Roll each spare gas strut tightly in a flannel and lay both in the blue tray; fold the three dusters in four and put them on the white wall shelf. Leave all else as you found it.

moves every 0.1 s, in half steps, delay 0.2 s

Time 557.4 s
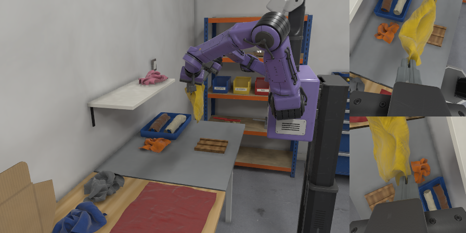C519 R527584619443581486422453542002e606570688 L514581577494574567597519488002e570515479

R502500499500500500518
hold
hold
R500500500
R501500502500500500520
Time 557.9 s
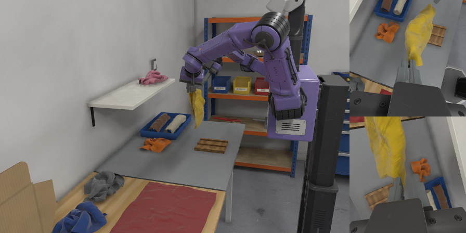C519 R527584619443581486422453542020e606570688 L514581576494574567597519488002e570515479

R502502508
R507504517496498499505
R515506529482496497500
R522510539467492495505
R524518545456490494500
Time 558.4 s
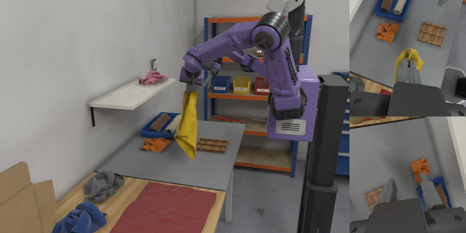C519 R527584620444581486422453542045e607571688 L514581576494574567597519488002e570515479

R524528545454488493500
R519542534456484494500
R511554522459480496500
R501566510461478497500
R497574503461478497504
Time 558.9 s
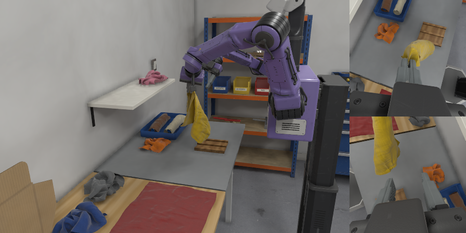C519 R532589628449576460417469547050e625577693 L514581577494574567597519488002e570515479

R494580500461478497500
R496582499461476497500e506530498
R496582499461476497500e493538498
R496580499462476499503
R496580499462476499500
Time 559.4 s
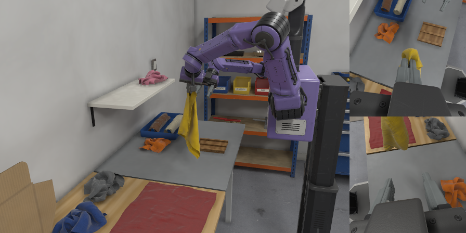C519 R532604629460562432409484539054e632582693 L514581576494574567597519488002e570515479

R496578499464476498500
R498578499464476498500
R498578499463476496503
R496580501461476497500
R496572501466478498500
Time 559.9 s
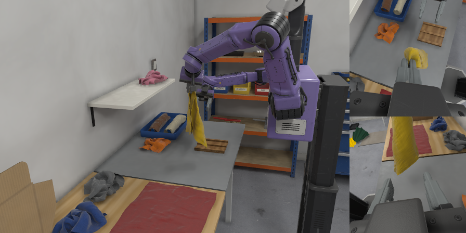C519 R531621629475540412403494525057e627591692 L514581576494574567597519488002e570515479

R498552501477486499500
hold
hold
hold
R502498499500500500500
